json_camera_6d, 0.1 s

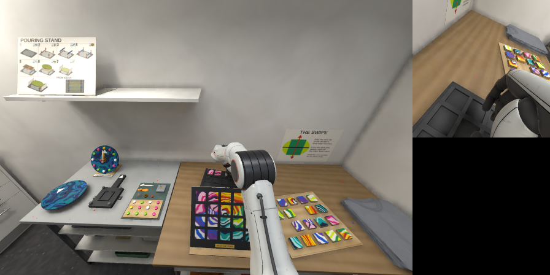R 205 289 957, -3 75 66, 98 15 -12, 27, tips 24 32 155, 23 100 157, 9 62 105, -14 57 94, -30 56 85. Base. Camera 792, 0 -87 -50
{"arm": {"position": [0.205, 0.289, 0.957], "rotation": [0.189, -0.643, 0.742, 0.981, 0.150, -0.120], "gripper": 0.027, "thumb": [0.024, 0.032, 0.155], "index": [0.023, 0.100, 0.157], "middle": [0.009, 0.062, 0.105], "ring": [-0.014, 0.057, 0.094], "little": [-0.030, 0.056, 0.085]}, "base": [0.000, 0.000, 0.000]}

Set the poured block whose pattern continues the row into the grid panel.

{"arm": {"position": [0.247, 0.303, 0.926], "rotation": [0.179, -0.618, 0.765, 0.984, 0.132, -0.122], "gripper": 0.027, "thumb": [0.024, 0.033, 0.155], "index": [0.023, 0.100, 0.157], "middle": [0.008, 0.062, 0.105], "ring": [-0.014, 0.057, 0.094], "little": [-0.030, 0.056, 0.085]}, "base": [0.000, 0.000, 0.000]}
